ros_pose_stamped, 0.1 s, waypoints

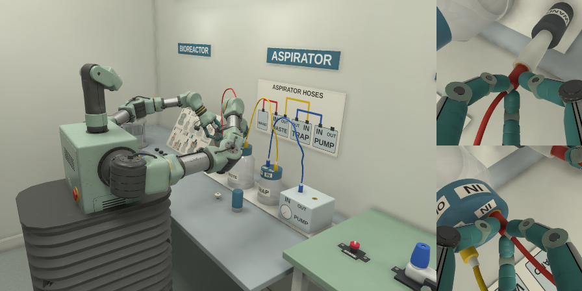R 702 131 235, 52 44 -73, 56 47 68, 11, tips 0 -20 147, 9 0 146, -11 3 147. L 701 283 199, 47 -42 -78, -54 56 -63, 11, tips 0 21 147, 10 -2 144, -10 -2 144. Base. Camera -219 -1017 679, 54 78 -31, 82 -57 2
right_pose: {position: {x: 0.7022, y: 0.1313, z: 0.2354}, orientation: {x: 0.394, y: 0.843, z: 0.332, w: 0.152}}
right_gripper: {position: 0.0109}
right_thumb: {thumb_x: 0.0000, thumb_y: -0.0202, thumb_z: 0.1470}
right_index: {index_x: 0.0086, index_y: 0.0001, index_z: 0.1457}
right_middle: {middle_x: -0.0111, middle_y: 0.0028, middle_z: 0.1472}
left_pose: {position: {x: 0.7015, y: 0.2833, z: 0.1993}, orientation: {x: -0.361, y: 0.871, z: -0.299, w: 0.146}}
left_gripper: {position: 0.0112}
left_thumb: {thumb_x: 0.0000, thumb_y: 0.0205, thumb_z: 0.1466}
left_index: {index_x: 0.0098, index_y: -0.0022, index_z: 0.1445}
left_middle: {middle_x: -0.0100, middle_y: -0.0020, middle_z: 0.1444}
base: {forward: 0.0000, left: 0.0000, turn_left: 0.000}

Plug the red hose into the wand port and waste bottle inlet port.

right_pose: {position: {x: 0.6944, y: 0.1254, z: 0.2470}, orientation: {x: 0.393, y: 0.843, z: 0.333, w: 0.155}}
right_gripper: {position: 0.0357}
right_thumb: {thumb_x: 0.0000, thumb_y: -0.0259, thumb_z: 0.1470}
right_index: {index_x: 0.0267, index_y: 0.0157, index_z: 0.1462}
right_middle: {middle_x: -0.0252, middle_y: 0.0159, middle_z: 0.1457}
left_pose: {position: {x: 0.6948, y: 0.2888, z: 0.2119}, orientation: {x: -0.361, y: 0.871, z: -0.300, w: 0.145}}
left_gripper: {position: 0.0413}
left_thumb: {thumb_x: 0.0000, thumb_y: 0.0279, thumb_z: 0.1466}
left_index: {index_x: 0.0274, index_y: -0.0173, index_z: 0.1465}
left_middle: {middle_x: -0.0276, middle_y: -0.0172, middle_z: 0.1465}
